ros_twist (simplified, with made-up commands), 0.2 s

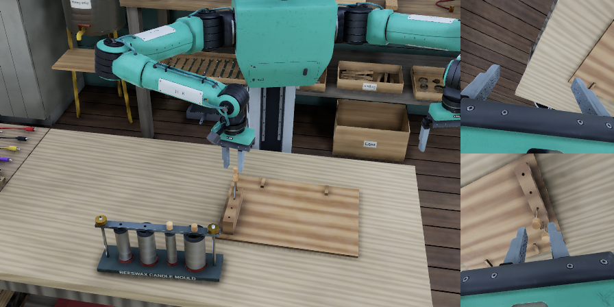R 551 -204 965, 1 1 -100, -47 -88 -1, 32. L 622 356 1048, 0 0 -100, 0 -100 0, 110. Camera 1808 -307 1923, -81 6 -59, 8 100 -1

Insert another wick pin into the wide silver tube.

right_twist: {linear: {x: -0.011, y: 0.008, z: -0.024}, angular: {x: 0.00, y: 0.00, z: 0.00}}
right_gripper: {position: 0.032}
left_twist: {linear: {x: 0.000, y: 0.000, z: 0.000}, angular: {x: 0.00, y: 0.00, z: 0.00}}
left_gripper: {position: 0.110}
